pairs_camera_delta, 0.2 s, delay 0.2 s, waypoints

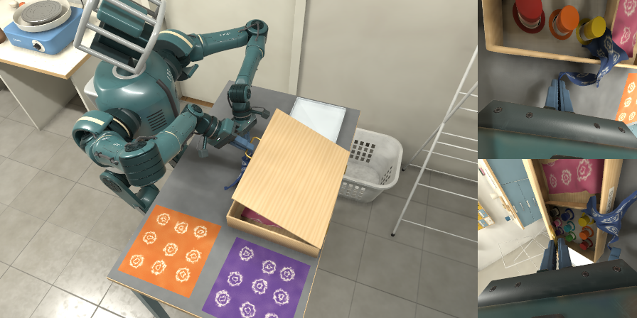R 31 -36 1141, 82 42 38, -53 31 79, 6. L 29 -45 1330, 13 85 51, -49 50 -71, 2. Base. Camera 1091, -5 -61 -79

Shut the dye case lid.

R: position x=-9 y=+26 z=+45 rotation rx=-0.8 ry=+1.8 rz=-0.7 grip=+1 | L: position x=+0 y=+0 z=-1 rotation rx=+0.0 ry=-0.1 rz=+0.0 grip=-1 | base forward=-1 left=+0 turn_left=+0.0
